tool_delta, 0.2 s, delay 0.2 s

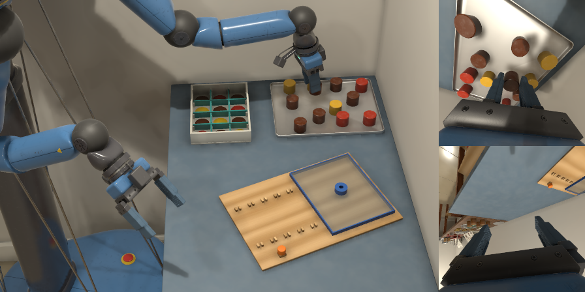R -163 1133 1023, 64 64 -42, 55 0 83, 94. L 212 1282 1648, 17 98 5, -30 0 95, 34. Base. Camera 1358, -3 68 74, 100 4 0

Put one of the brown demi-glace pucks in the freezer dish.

R500499499 L580536459496500475499 B500500500
